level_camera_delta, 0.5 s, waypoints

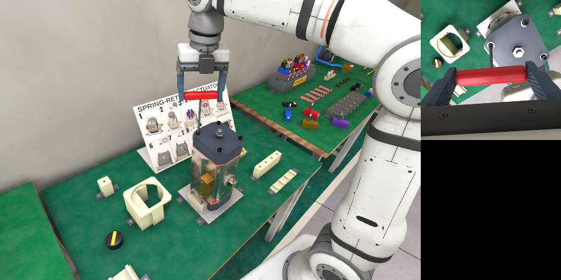R 0 291 519, 0 100 2, 97 0 23, 89. Base. Camera 1451, 5 65 76, 100 -8 0

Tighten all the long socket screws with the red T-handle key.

R500504500500501500490
